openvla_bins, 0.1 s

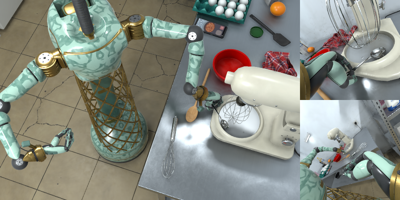R -306 118 1251, 39 -81 44, 89 45 3, 0, tips 11 34 103, 18 40 105, 3 41 105. L 286 36 1461, 19 65 74, -90 41 -13, 0, tips 15 -28 91, 16 -44 91, 5 -34 62. Camera 2273, -3 -44 -90

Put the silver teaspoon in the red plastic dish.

128 128 128 128 128 128 0 128 128 128 128 128 128 128 128 128 128 128 128 128 128 128 0 128 128 128 128 128 128 128 128 128
